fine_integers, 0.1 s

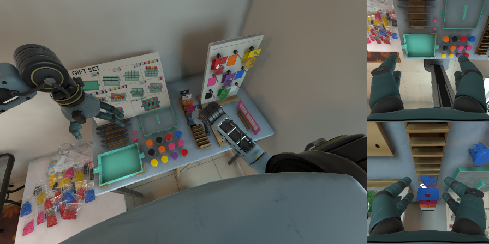R 468 -210 86, 50 0 -87, 0 100 0, 63, tips 19 -39 131, 19 39 131, -19 39 131, -19 -39 131. L 414 156 312, 0 0 -100, 0 -100 0, 112, tips 19 66 131, 19 -66 131, -19 -66 131, -19 66 131. Base. Camera 116 -21 722, 47 -16 -87, -32 -95 0
46845,-21050,8646,-29,26223,-2,6254,1901,-3946,13112,1857,3928,13093,-1857,3900,13069,-1857,-3910,13084,41385,15610,31225,31413,9,-28,11170,1857,6612,13103,1857,-6615,13100,-1857,-6615,13100,-1857,6616,13100,0,0,0

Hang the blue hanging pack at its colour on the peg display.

47652,-21009,6889,-28,26211,2,6307,1900,-3967,13113,1857,3915,13093,-1857,3935,13070,-1857,-3948,13085,41401,15622,31215,31415,9,-47,11170,1857,6612,13103,1857,-6616,13100,-1857,-6616,13100,-1857,6616,13100,6,4,1
